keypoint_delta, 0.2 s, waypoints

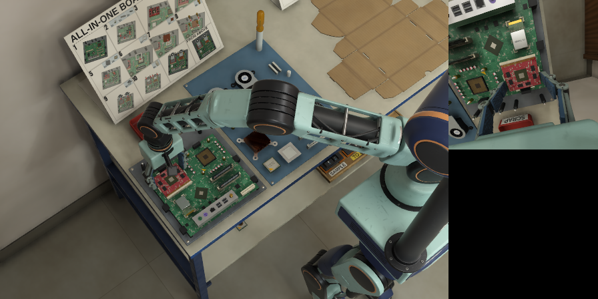R -180 1482 710, 0 100 0, -79 0 -61, 88. Base. Camera 1521, -2 88 47, 100 2 0

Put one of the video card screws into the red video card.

R505477501500501502501501500 B500500500
